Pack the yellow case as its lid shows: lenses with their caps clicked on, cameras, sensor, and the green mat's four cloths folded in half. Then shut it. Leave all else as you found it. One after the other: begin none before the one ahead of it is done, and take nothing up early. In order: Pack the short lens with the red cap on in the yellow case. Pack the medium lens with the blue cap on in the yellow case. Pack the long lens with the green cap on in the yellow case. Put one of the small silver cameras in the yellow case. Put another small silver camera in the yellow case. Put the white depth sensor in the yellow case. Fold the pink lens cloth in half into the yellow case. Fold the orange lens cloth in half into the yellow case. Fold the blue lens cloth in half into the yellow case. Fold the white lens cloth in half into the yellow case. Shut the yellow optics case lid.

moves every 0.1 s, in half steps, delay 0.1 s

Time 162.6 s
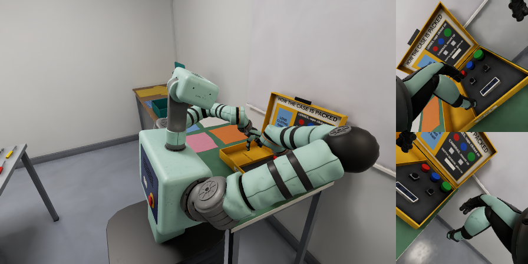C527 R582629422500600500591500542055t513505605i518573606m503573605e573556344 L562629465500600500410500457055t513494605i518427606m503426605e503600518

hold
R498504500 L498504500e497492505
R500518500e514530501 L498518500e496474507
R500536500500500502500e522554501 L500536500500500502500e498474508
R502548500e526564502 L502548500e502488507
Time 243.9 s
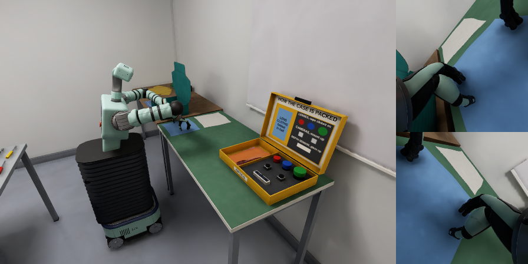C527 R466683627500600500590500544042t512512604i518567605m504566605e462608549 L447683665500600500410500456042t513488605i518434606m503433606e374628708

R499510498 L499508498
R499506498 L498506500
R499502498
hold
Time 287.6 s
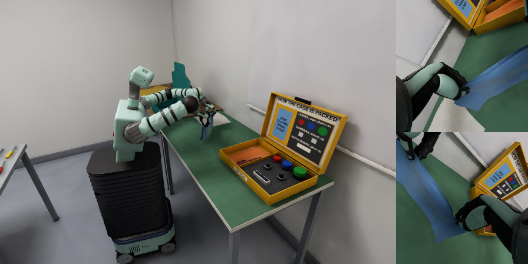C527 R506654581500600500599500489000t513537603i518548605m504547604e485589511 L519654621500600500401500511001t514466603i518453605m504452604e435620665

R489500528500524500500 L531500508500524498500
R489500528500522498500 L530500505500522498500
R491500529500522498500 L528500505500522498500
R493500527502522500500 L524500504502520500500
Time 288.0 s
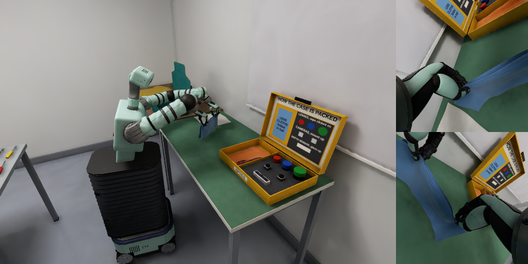C527 R504655588500600500596499471000t513537603i518548605m504547604e482590522 L527655623500600500404500529001t514466603i518453605m504452604e439623662

R494500525502520500500 L522500503502518500500
R494500523500516498500 L520498503500516498500
R495500521500514498500 L516496500500516498500
R496500517500512500500 L513498499500514500500
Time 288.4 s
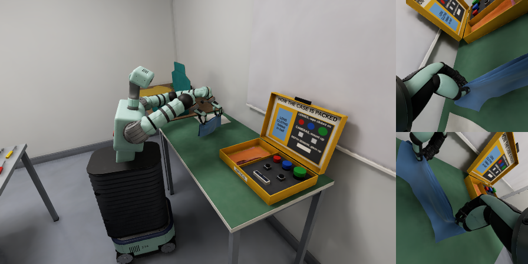C527 R503655594500600500590500457000t513537603i518548605m504547604e477592532 L532656624500600500410500543001t514466603i518453605m504452604e443625658

R497498514500510500500 L511498498500510498500
R496498507500508500500 L507496498500506498500
R497498503 L502496499
L500496498502502500500
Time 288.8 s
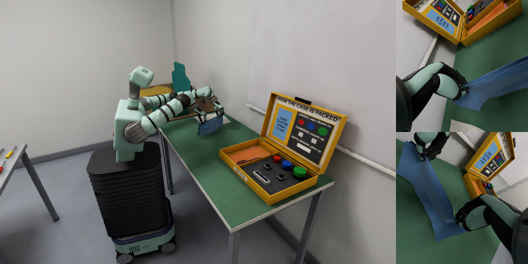C527 R502656598500600499586500450000t513537603i518548605m504547604e474594537 L535656625500600499413501550001t514466603i518453605m504452604e445626655

R499496498502500499500
hold
hold
hold
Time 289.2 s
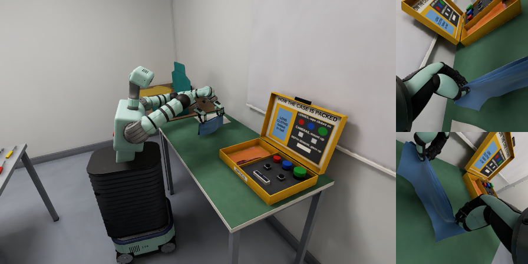C527 R502656598500600500586500449000t513537603i518548605m504547604e474594537 L535656625500600500414500551001t514466603i518453605m504452604e446625654

hold
hold
hold
hold
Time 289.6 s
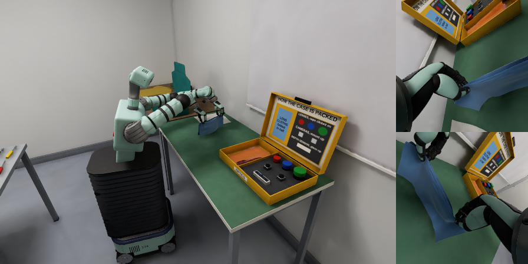C527 R502656598500600500586500449000t513537603i518548605m504547604e474594537 L535656625500600500414500551001t514466603i518453605m504452604e446625654

hold
Re506516499 L497496497
Re515532499
Re517538498
R499498498e515540497
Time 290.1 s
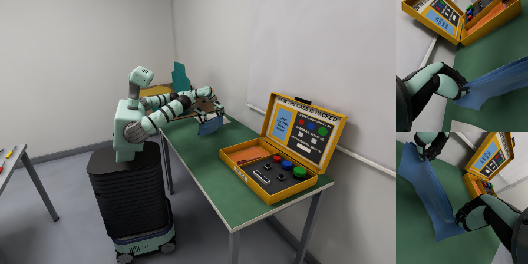C527 R502656598500600500586500449000t513537603i518548605m504547604e476599536 L535656625500600500414500551001t514466603i518453605m504452604e446626655

Re513540499 L499496498
R497498497500500500500
R497498497
hold
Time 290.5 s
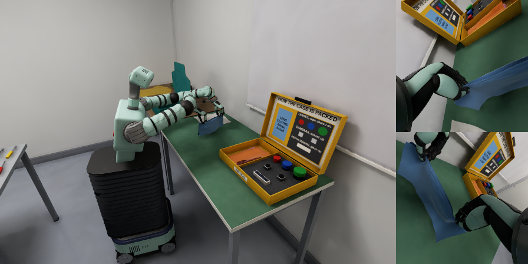C527 R502656598500600500586500449000t513537602i518548605m504547604e478603536 L535656625500600500414500551001t514466603i518453605m504452604e446626654

hold
hold
B503496497
B509488489
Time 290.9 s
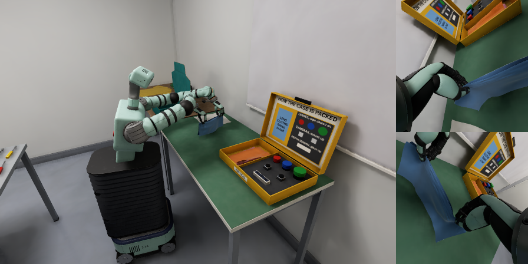C527 R502656598500600500586500449000t513537602i518548605m504547604e478603536 L535656625500600500414500551001t514466603i518453605m504452604e446626654

B516477479
B523466470
B529457463
B532452459
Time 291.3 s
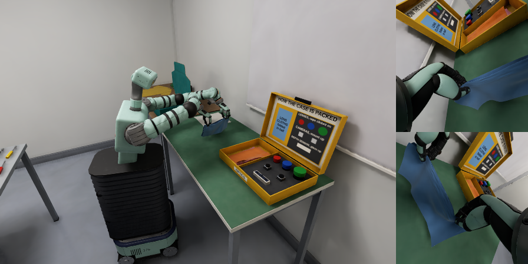C527 R514656584501600500583499444000t513537602i518548605m504547604e486603522 L548656608500600500417500556001t514466603i518453605m504452604e462626642

B533451457
B531454459
B528459463
B523467470
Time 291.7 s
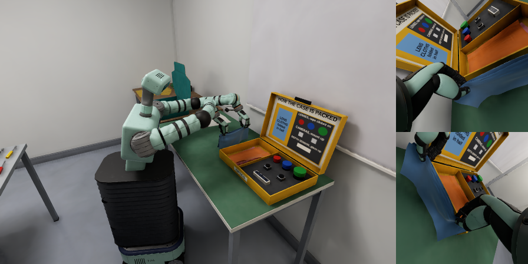C527 R537656548500600500575500434000t513537602i518548605m504547604e501603492 L574656568500600500425500566001t514466603i518453605m504452604e491625614

B516477480
B507489490
hold
hold
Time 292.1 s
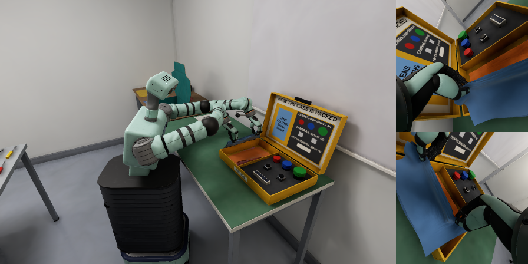C527 R547656528500600501571501429000t513537603i518548605m504547604e507603475 L585656546500600501429499571001t514466603i518453605m504452604e505625599

L497496503498500500500
L501500494
hold
hold
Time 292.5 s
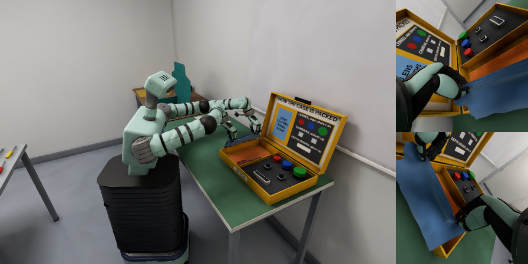C527 R546656530500600500571500430000t513537603i518548605m504547604e507603476 L584656548500600499429501571001t514466603i518453605m504452604e505626599

hold
hold
hold
hold
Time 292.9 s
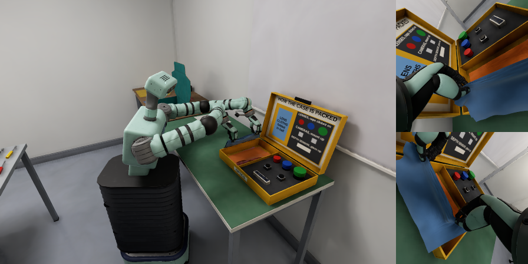C527 R546656530500600500571500430000t513537602i518548605m504547604e507603476 L584656548500600500429500571001t514466603i518453605m504452604e505626599

hold
hold
hold
R497498497 L497498497
R499500494 L499500494
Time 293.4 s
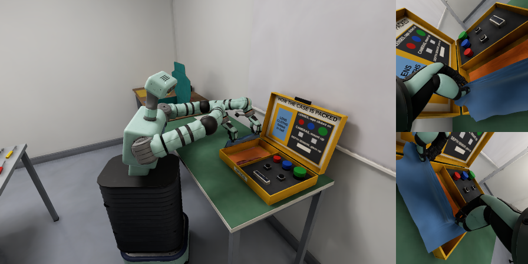C527 R546656530500600500571500429000t513537603i518548605m504547604e507603476 L584656548500600500429500571001t514466603i518453605m504452604e505626599

R502504490e500500498 L502504490
R505510487e502500500 L503508488
R506514483e503502495 L506512485
R509516482500502500500e504504493 L509516482
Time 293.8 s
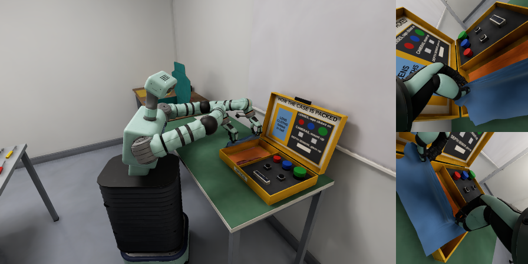C527 R547658528500600500571500430000t513537602i518548605m504547604e507603474 L585658546500600500429500571001t514466603i518453605m504452604e506627596

R510516478e504502493 L510516478500502498500
R510520478e505506489 L510520478
R510520478e506510491 L510518478
R510522478500502500500 L510520476
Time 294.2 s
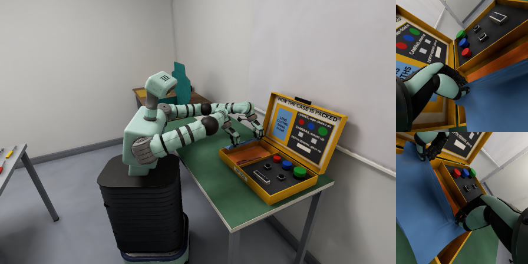C527 R549662525500600500570500429000t513537603i518548605m504547604e508602472 L588662542500600500430500571001t514466603i518453605m504452604e508628593

R510520478 L510520476
R510520476 L508520477502502500500
R508520475 L508520477
R508520477 L508520477
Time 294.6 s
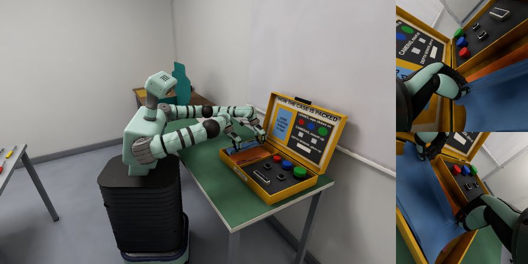C527 R552668519500600500570500428000t513537603i518548605m504547604e510606468 L591668537500600500430500572001t514466603i518453605m504452604e510631585

R508520477 L506520477
R508520477 L506520477
R508520477 L508520477
R506522477 L506520477
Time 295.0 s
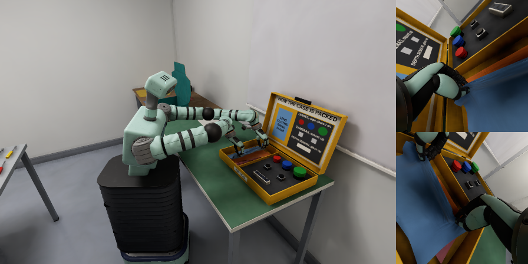C527 R555673515500600500570500428000t513537603i518548605m504547604e512609464 L593674532500600500431499572001t514466603i518453605m504452604e512633578

R505522479e502508490 L505520479
R505520481 L504518483
R504514484 L501514486
R503512488 L500512490
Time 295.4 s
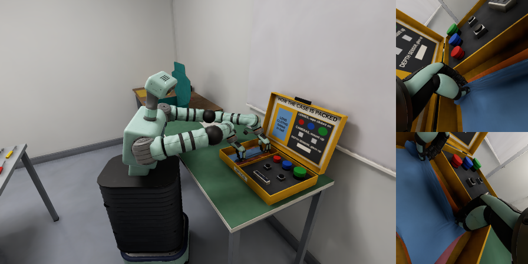C527 R556679511500600500570500428000t513537603i518547605m504547604e512610462 L595679528500600500431500572001t514466603i518453605m504452604e512634573

R500508492 L498506491
R499504496 L497502495
R499500498
hold
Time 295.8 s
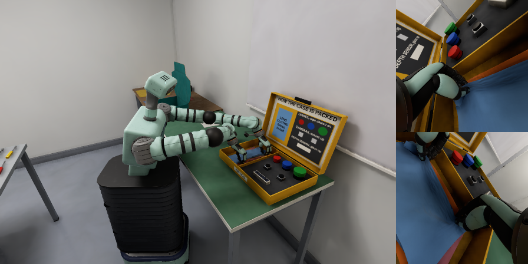C527 R557681509500600500570500428000t513537603i518547605m504547604e512611461 L596681527500600500430500572001t514466603i518453605m504452604e512634571

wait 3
L495496497
hold
L494496499
hold
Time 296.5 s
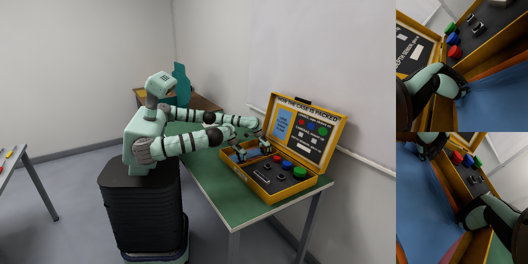C527 R557681509500600500570500428000t513537603i518547605m504547604e512611461 L595681526500600500430500572001t514466603i518453605m504452604e512634570

hold
R498496501 L493492502
R495492503t501504498i499496498m500501499 L493490504t499499499i500500499m500499500
R495490505t500493501i499504500m500507501 L492490506t499507501i500493501m500493501
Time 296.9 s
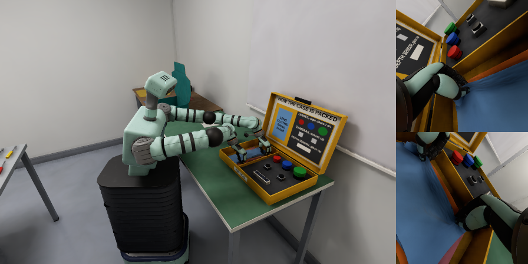C527 R557680510500600500570500428000t513537603i518547605m504547604e512611462 L595680527500600500430500572001t514466603i518453605m504452604e512635572

R495490505t500485502i500510501m500511501 L492488506t499513502i500489501m500490501
R495486505t500483502i500511501 L493484504t499513502i500490501m500491501
R495482503t500489501 L493480504m500495500
R495474503i500503500m500502500 L492474506
